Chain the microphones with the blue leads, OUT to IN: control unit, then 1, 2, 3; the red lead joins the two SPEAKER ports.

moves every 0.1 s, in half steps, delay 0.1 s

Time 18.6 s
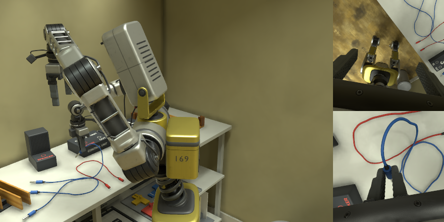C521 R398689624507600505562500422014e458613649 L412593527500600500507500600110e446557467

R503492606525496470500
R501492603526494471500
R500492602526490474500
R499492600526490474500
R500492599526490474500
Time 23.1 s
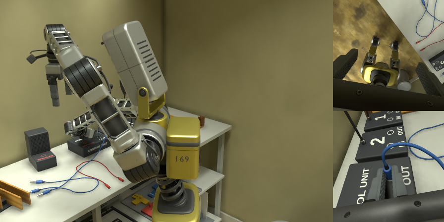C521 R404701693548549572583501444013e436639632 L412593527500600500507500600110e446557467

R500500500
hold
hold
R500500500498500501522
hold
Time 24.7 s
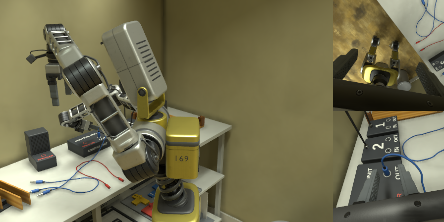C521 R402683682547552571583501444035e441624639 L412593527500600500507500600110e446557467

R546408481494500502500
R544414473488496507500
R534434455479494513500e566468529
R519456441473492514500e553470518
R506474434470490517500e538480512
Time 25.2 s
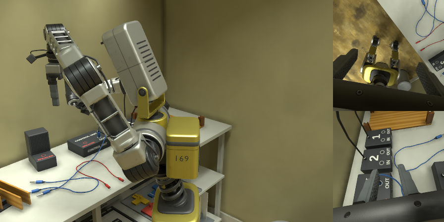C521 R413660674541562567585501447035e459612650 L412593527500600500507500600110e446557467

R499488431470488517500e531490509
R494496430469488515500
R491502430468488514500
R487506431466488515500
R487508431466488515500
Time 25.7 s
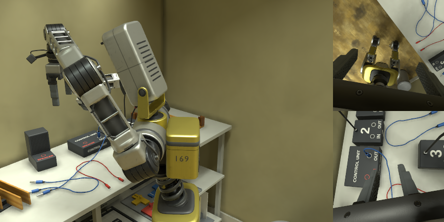C521 R412656655524583550590500457035e467609652 L412593527500600500507500600110e446557467

R485510429468488514500
R485510429467488512500
R484512430467488512500
R484514430467488512500
R483512429467488509500
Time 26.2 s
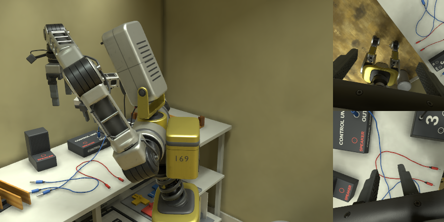C521 R408659636508597524595500468035e470611653 L412593527500600500507500600110e446557467

R481512430467486509500
R481512430466486508500e497498500
R482510431466486508500
R481510433466486508500
R479512434465486506500
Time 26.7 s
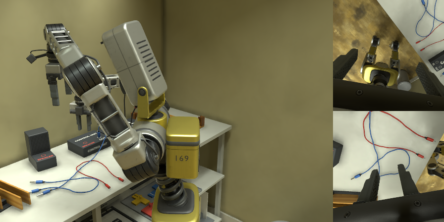C521 R403662616498600493598500480035e469611653 L412593527500600500507500600110e446557467

R476510436466484505500
R474508437468484504500
R471508440467482502500
R466510446468480501500
R453516455471478501500
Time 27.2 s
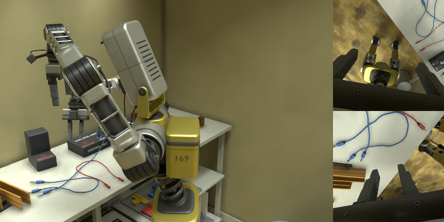C521 R397664599499592462600500496035e462614651 L412593527500600500507500600110e446557467

R442522465476478500500e435508468
R439538470480488500500e438512466
R439554470483502500500
R447564472487514499500
R456566473490522500500
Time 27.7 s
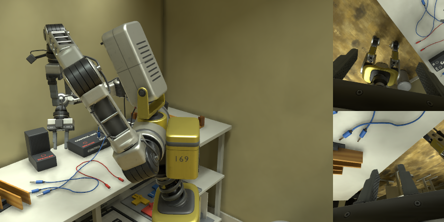C521 R380675588504581441600500507035e445620642 L412593527500600500507500600110e447557467

R464564474491526501500
R468564476493528500500
R471562477494530502500
R472560476496528501500
R476556478496526501500
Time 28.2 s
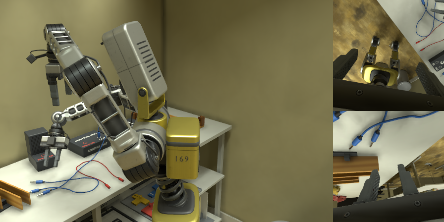C521 R371692581488576436598500482035e441629639 L412593527500600500507500600110e446557467

R479552481497526502500
R485540486497520502500
R490526493498514501500
R493512498
R499504498
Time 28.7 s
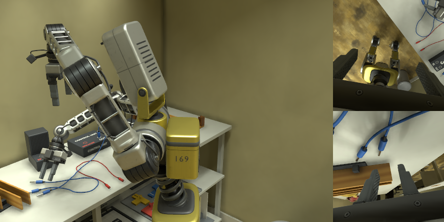C521 R366703577477574437594500465035e440633637 L412593527500600500507500600110e446557467

hold
hold
R500510500500500500496
R500522500
R502534499500502500500
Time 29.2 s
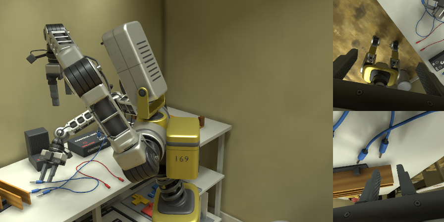C521 R366706577476574438593500464031e439635636 L412593527500600500507500600110e446557467

R503542500e493518490
R503544500
R501544502500502500500
R501536502
R501526502
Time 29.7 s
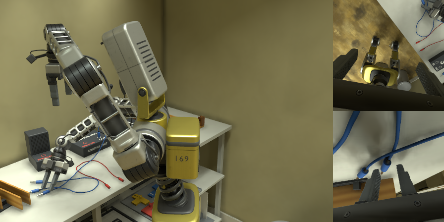C521 R366716577475574438593500463031e439639634 L412593527500600500507500600110e446557467

R500514500
hold
hold
R502502499500500500469
hold
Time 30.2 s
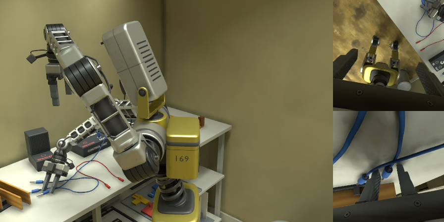C521 R367719577475574438593500463027e438641633 L412593527500600500507500600110e446557467

hold
hold
hold
hold
R500488503503500498500
R501472509508498497500
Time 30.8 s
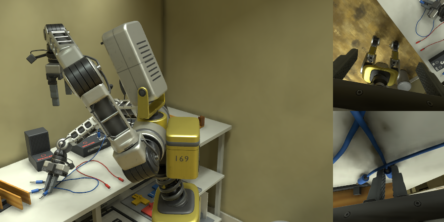C521 R367718577475575438593500463014e439641634 L412593527500600500507500600110e446557467

R504450522516494495500
R509436536523490491500
R510432552527488490500
R514438567530484490500
R515446575529480492500e505446506 Le499500498
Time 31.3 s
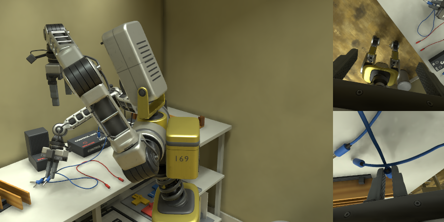C521 R369704587485586452595501470014e438628636 L412593527500600500507500600110e446557467

R514452581529478492500
R514460587530478493500
R516466590529476496500
R514470591528476497500
R514472591528476497500
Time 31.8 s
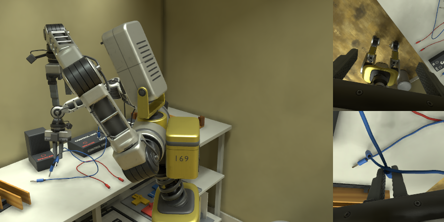C521 R373692610497597476600501491014e441617639 L412593527500600500507500600110e446557467

R514476594529476499500
R513478597528476502500e518480511
R513480597527476503500e521478512
R513480597527474503500e527492517
R513482597528474504500e531506522
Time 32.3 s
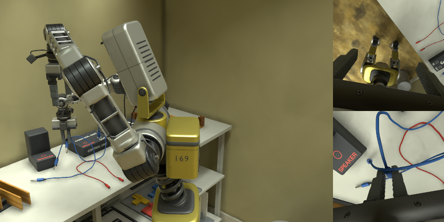C521 R377686636499600501599501515014e446612642 L412593527500600500507500600110e446557467

R512484598526474506500
R509484597525474507500
R509484597524474510500
R510488589521476509500
R509490580520480507500e536514518
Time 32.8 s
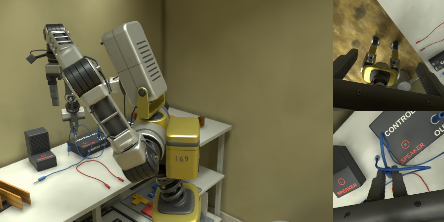C521 R380681663490597523592501539014e455613648 L412593527500600500507500600110e446557467

R506492560515486507500
R503496538509490506500
R500496517
hold
hold
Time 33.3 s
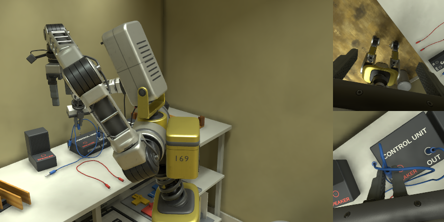C521 R381680674483593531588500548014e461615651 L412593527500600500507500600110e446557467

hold
hold
hold
hold
R499500498
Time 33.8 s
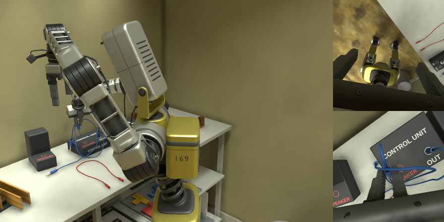C521 R381680674483593531588500548014e461615651 L412593527500600500507500600110e446557467

hold
hold
hold
hold
B500500496
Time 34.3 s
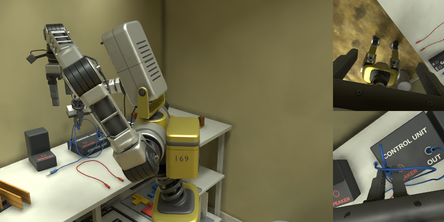C521 R381680674483593531588500548014e461615651 L412593527500600500507500600110e446557467

B500500483
B500500465
R505502504 B500500449
L502500503 B500500440
B500500437
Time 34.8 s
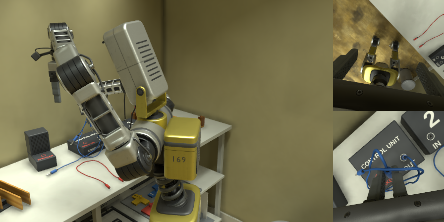C521 R400680687487593533593500537014e473615654 L413593538500600500519500598110e441557472

R500498500 B500500441
B500500451
B500500466
B500500484
R496498498502500499500 L498500497
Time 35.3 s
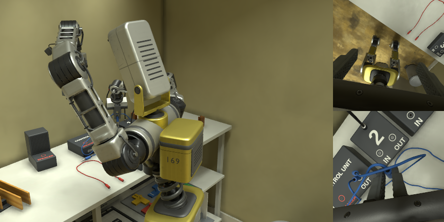C521 R431680702492594535598501520014e500615656 L417593553500600500537500593110e431557484

hold
hold
L501500502
hold
hold
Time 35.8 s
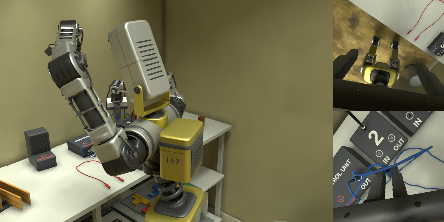C521 R430680702493593535598500520014e500615656 L416593553500600500536500593110e431557484

R506498508503498500500
R513498521508494501500
R521498536515488504500
R530498552522484506500
R536500563526480508500
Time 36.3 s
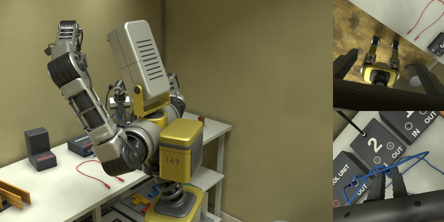C521 R433680707489590542596500527014e503616656 L416593553500600500536500593110e431557484

R539502571527478510500
R540508575527476510500
R539512578527478513500
R535522578525480514500
R532530578522484514500
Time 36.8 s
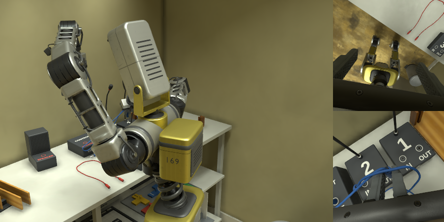C521 R442683727466575558587500550014e517622656 L416593552500600500536500593110e431557484

R526540570517490510500
R515546558512496506500
R504540539507498502500
R503530528504502502500
R506516518
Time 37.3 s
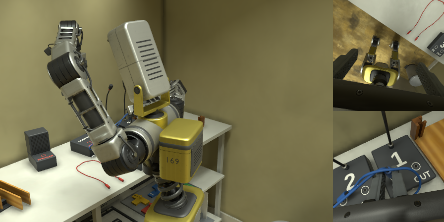C521 R445693739459567562583499555014e510625656 L416593552500600500536500593110e431557484

hold
hold
hold
hold
hold
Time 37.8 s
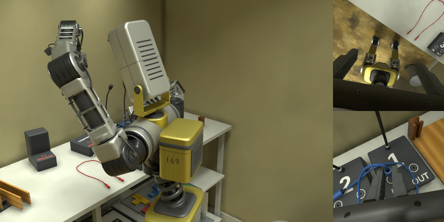C521 R445694740459567563584500555014e509626656 L416593553500600500536500593110e431557485

hold
hold
R499500498503500500500
R498500497505500504500
R498504497
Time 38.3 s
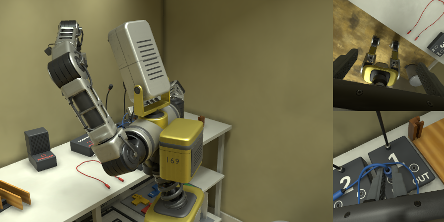C521 R444694739459566563584499555014e509626656 L416593553500600500536500593110e431557484

R499508498
R500510500
R500510500
R500508500
hold
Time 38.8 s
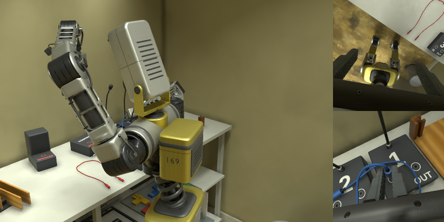C521 R444696739458564564584500555013e509626656 L416593553500600500536500593110e431557484

hold
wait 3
R501498502
hold
hold
R503500500
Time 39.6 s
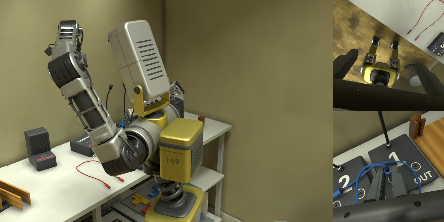C521 R444696739458565564584500555013e509626656 L416593553500600500536500593110e431557484

hold
R501502502
R501514502
R500528500e492520499
R500532500
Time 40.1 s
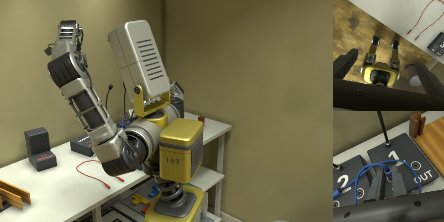C521 R444698739458564564584500555014e508627656 L416593552500600500536500593110e431557484

R502540499
R502542499
R502552496
R502554496492500493500
R504550495490500490500
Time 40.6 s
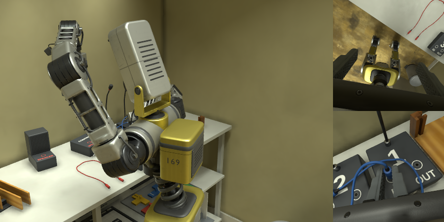C521 R444701740456561565583501555014e505631656 L417593551500600501536499593110e431557484

hold
R502546493494500492500
hold
hold
hold
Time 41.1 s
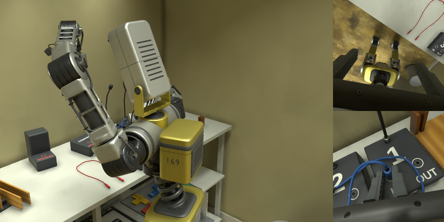C521 R444703740457563565583500555014e504632656 L417593552500600500536500593110e431557484

hold
R504520495
R504510495496500495500
R504504495
R502500496
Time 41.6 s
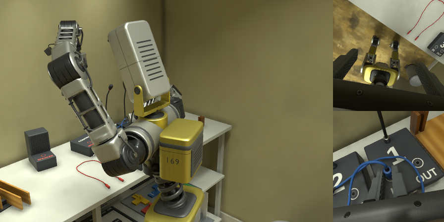C521 R444703740457563564583500555013e505631656 L416593553500600500536500593110e431557485

hold
hold
R502500499
R500500503499500498510
R500500503499500498506
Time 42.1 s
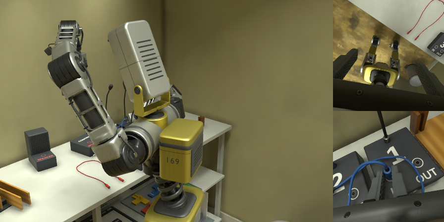C521 R444703740457564564583500555014e505631656 L416593552500600500536500593110e431557485

hold
hold
hold
hold
R500502500500500500481
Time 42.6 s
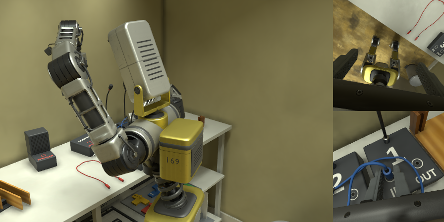C521 R444703740458564564583500555019e505631656 L416593553500600500536500593110e431557485

hold
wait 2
R500508500
R500518500
R500528500
R500540500
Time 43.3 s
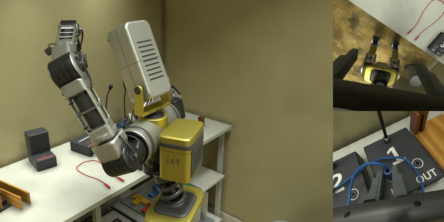C521 R444703740457563564583500555014e504631656 L417593552500600500536500593110e431557485

R502542499
R502540499494500495500
hold
hold
hold
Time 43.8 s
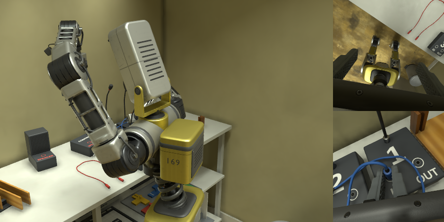C521 R443704740456563564583501555013e502633656 L417593551500600501536499593110e431557484

hold
R502526499496500495500
R502512499
R502506499
R502500499
hold
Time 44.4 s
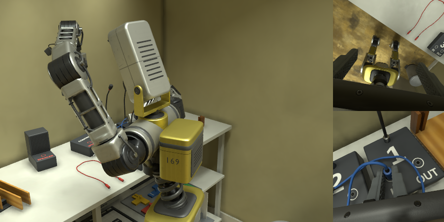C521 R443704740457564564583501556013e504632656 L416593552500600500536500593110e431557485

hold
hold
R502500499499502498527
hold
hold
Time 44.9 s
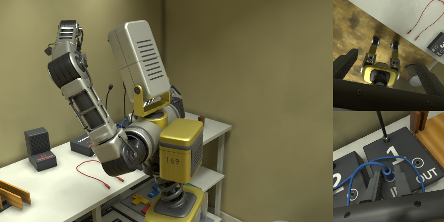C521 R444704740458564564584500555040e504631656 L416593553500600500536500593110e431557485

hold
R502496493
R509486486
R520472473
R528456457
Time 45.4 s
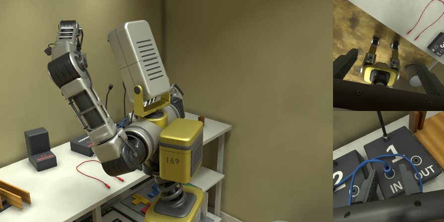C521 R445702738458565564584500555040e507630656 L416593553500600500536500593110e431557485

R537442446499498498500
R544432438
R549430435496498498500
R551428438492500496500
R554428441491506494500
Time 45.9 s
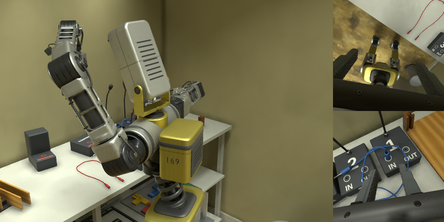C521 R458683721459567562583500555040e538624649 L416593553500600500536500593110e431557485

R557428446491514494500
R562426450488520494500
R563424451488524494500
R563426454488526494500
R563426454485530493500
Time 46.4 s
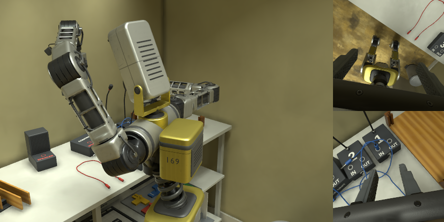C521 R473664708473573562591500540040e551624641 L416593553500600500536500593110e431557485

R565424453484530495500
R565424453485532496500e509504491
R564424456483532497500
R564424456483532497500
R565424453483534497500
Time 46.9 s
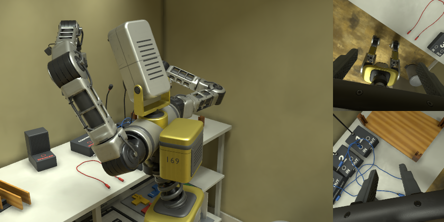C521 R491642696493582557599500512040e556624637 L416593553500600500536500593110e431557484

R562424452484534499500e498472501 Le500502500
R560428456483532500500e505458494
R555432460484530502500e509444486
R542444467488524501500e514438478
R528462477493516500500e510452480
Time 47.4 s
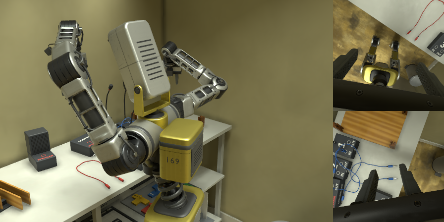C521 R508622684508589545598501482040e557616636 L416593553500600500536500593110e431557484

R515480487494510499500e505466486
R506494495
hold
R500500500
hold
B500500502
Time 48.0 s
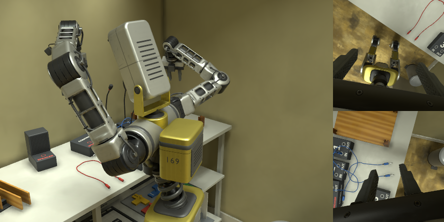C521 R511618682511590542597499475040e559608632 L416593553500600500536500593110e431557484

B500500508
B500500516
B500500524
R497500500 L499500498 B500500533
B500500541
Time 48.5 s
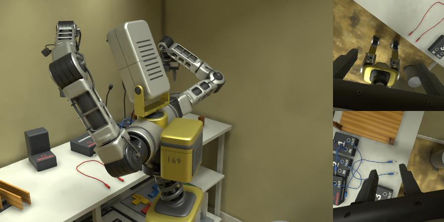C521 R499618682508590542598499483040e551608637 L415593547500600500530500596110e434557480

B500500548
B500500554
R498500501 B500500560
B500500566
B500500571
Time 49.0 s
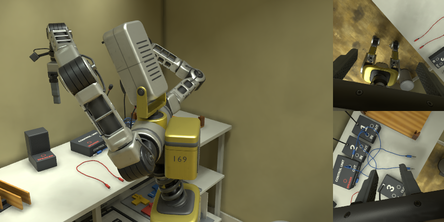C521 R470618680500590543600499501040e532608644 L412593531500600500511500599110e442557470

R499500498 B500500574
L500500497 B500500577
B500500580
B500500581
B500500581
